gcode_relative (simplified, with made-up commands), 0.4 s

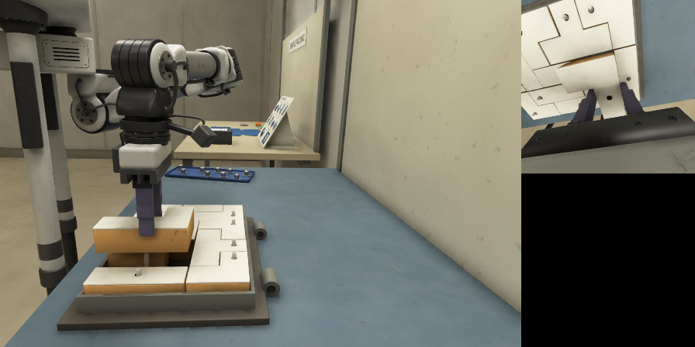R 299 -513 115, 0 0 -100, -34 -94 0, 43. Base. Camera 243 -1010 316, 42 87 -25, 91 -42 3

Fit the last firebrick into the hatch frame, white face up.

G91 G1 X0.1 Y-1.3 Z-4.7 A0.0 B0.0 C0.0 S33.0
